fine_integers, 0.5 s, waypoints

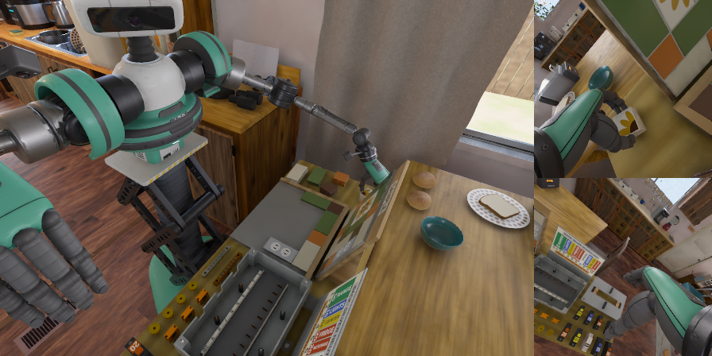R 408 -435 1291, 0 -1 -100, 100 0 0, 96, tips 15 -12 123, 21 106 124, 4 106 125, -13 107 122, -28 104 102. L 627 380 841, -1 1 -100, -96 29 1, 49, tips 15 -14 124, 24 -78 126, 6 -78 125, -10 -40 66, -22 -39 59. Base. Camera 680 -458 1556, -39 64 -66, 85 53 2
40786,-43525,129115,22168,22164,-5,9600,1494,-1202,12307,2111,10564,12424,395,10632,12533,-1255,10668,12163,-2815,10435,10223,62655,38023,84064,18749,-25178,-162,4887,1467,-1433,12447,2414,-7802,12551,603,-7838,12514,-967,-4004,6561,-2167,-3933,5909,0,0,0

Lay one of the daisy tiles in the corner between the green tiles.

40808,-43523,129194,22211,22208,11,9600,1492,-1200,12307,2113,10562,12425,393,10631,12533,-1256,10666,12164,-2816,10434,10224,60986,36902,85077,18627,-25272,-183,3238,1581,-2902,12252,2266,-7020,12450,611,-7166,12413,-963,-4002,6091,-2049,-3988,5457,-5,-2,-2
